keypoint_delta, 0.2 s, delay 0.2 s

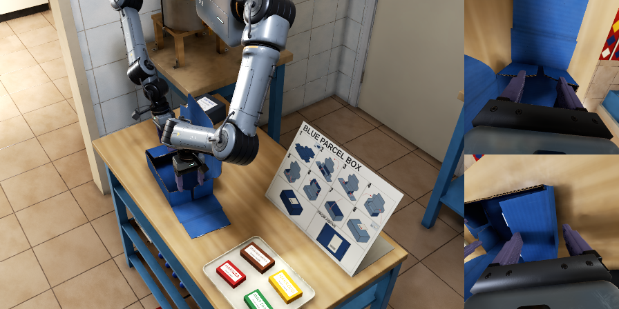R -239 1187 1440, 13 96 -25, -43 28 86, 82. L -143 1196 1238, -1 100 0, -90 -1 -43, 63. Base. Camera 1282, 0 65 76, 100 0 0

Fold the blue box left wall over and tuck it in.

R495513513510478478514502470 L504514499498500498506498502 B500500500
